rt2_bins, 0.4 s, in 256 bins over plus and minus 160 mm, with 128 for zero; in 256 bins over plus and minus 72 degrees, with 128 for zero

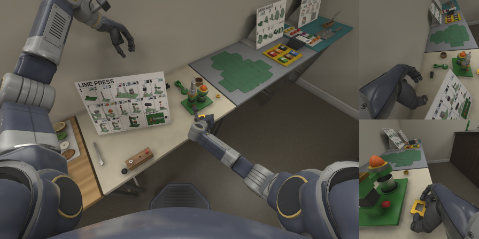R 551 -139 7, 63 20 -75, 30 -95 0, 23, tips 17 20 107, 17 72 108, 6 44 65, -10 40 58, -21 40 53. L 662 230 366, -15 -19 -97, -93 36 8, 42, tips 15 -19 124, 24 -75 125, 6 -75 125, -10 -41 66, -22 -39 60. Base. Head 0 58. Camera 103 1 700, 53 0 -85, 0 -100 0

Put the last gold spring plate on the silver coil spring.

0 138 138 179 128 128 130 233 128 127 128 127 130 129 128 129 127 128 128 128 128 129 127 128 128 128 128 128 128 144 128 128 128 128 128 128 128 128 128 128 128 128 128 128 128 128 128 128 128 128
